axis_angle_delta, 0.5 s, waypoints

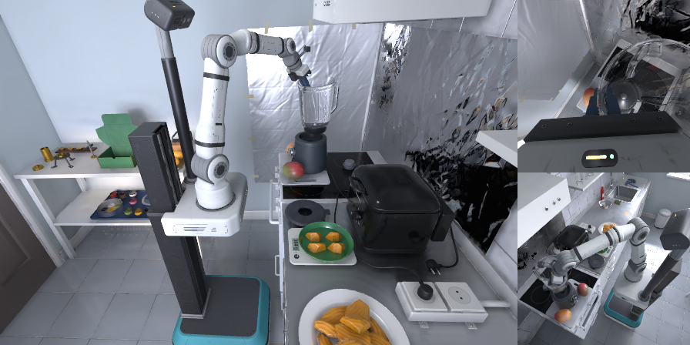R 455 458 410, 47 33 -82, 60 -80 2, 10. Base. Camera 331 -857 736, -9 85 -52, 100 7 -5

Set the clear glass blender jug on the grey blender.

position: -2.2 0.8 -2.4; rotation: -0.61 -0.54 0.58 2.4; gripper: 0.0
base: 0.0 0.0 0.0
